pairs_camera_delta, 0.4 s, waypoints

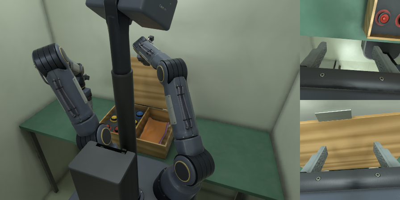R 13 -213 1159, 24 22 95, 94 18 -28, 90. L -372 41 1095, 0 84 54, 94 18 -28, 90. Base. Camera 846, 0 -84 -54

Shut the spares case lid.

R: position x=-12 y=-50 z=+11 rotation rx=+11.3 ry=+2.1 rz=-3.3 | L: position x=-72 y=-7 z=+11 rotation rx=+0.1 ry=-0.2 rz=+0.3
